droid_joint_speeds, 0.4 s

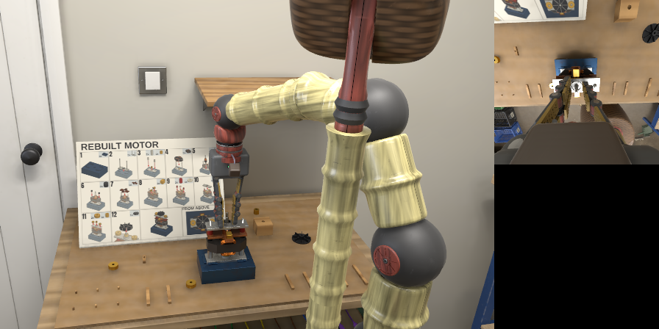R joints -11 -2 20 92 0 70 23, 526 99 173, -1 0 -100, -20 -98 0, 24. Torso joints 23. Base. Camera -439 520 766, 83 -40 -39, -42 -91 5

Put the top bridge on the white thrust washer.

[0.00, 0.00, 0.00, 0.00, 0.01, 0.00, 0.00, 0.74, 0.000, 0.000, 0.000, 0.000]
